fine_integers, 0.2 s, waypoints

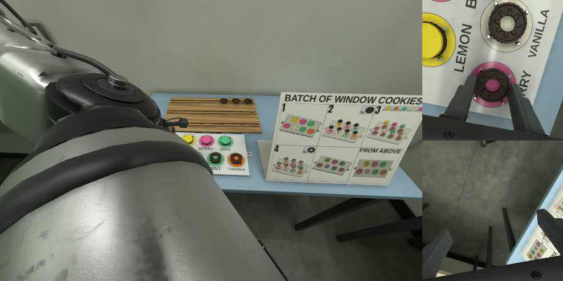R 305 -153 400, 0 0 -100, 0 100 0, 110. L 139 413 36, 16 -11 -98, -58 -82 0, 42. Base. Head 57 50. Camera 82 65 500, 35 54 -77, 84 -54 0
30517,-15255,40027,-4,-31416,-4,11000,13913,41258,3629,29302,-9303,2803,4185,0,0,0,9955,8721

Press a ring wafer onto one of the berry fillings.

30568,-15320,40067,-2,-31415,-1,11000,13902,41273,3479,29313,-9216,2790,3835,1,-1,-1,9941,8716
